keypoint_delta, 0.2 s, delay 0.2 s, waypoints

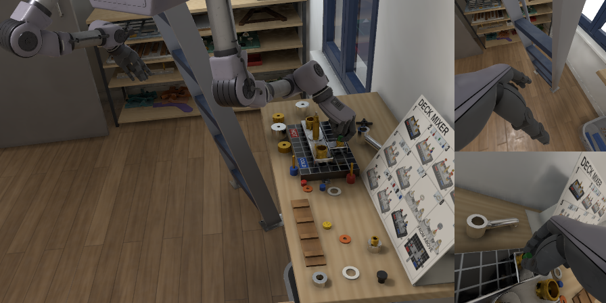R 288 778 1198, 0 100 0, 81 0 -58, 11, tips 15 30 125, 21 56 126, 5 57 125, -12 43 56, -28 40 51. L -362 649 1503, 48 84 -25, 8 -33 -94, 96, tips 15 12 123, 26 -105 124, 5 -106 125, -16 -106 122, -40 -102 103. Base. Camera 867, -5 56 83, 100 10 0

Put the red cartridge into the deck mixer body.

R500490496481500512517500488t500490500i501515499m500514500r500499505l501497505 L501500500498501501499500501 B500500500
